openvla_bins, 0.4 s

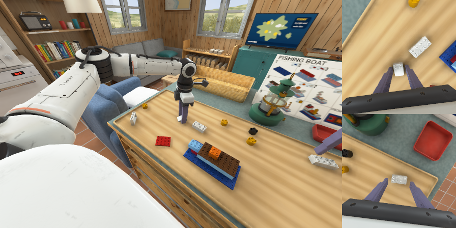R 569 140 392, 0 75 66, 93 24 -27, 77. L 60 19 607, 0 76 65, 19 64 -74, 45. Base. Camera 432, 0 -76 -65

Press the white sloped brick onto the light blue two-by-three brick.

128 128 128 128 128 128 154 128 128 128 128 128 128 31 128 128 128
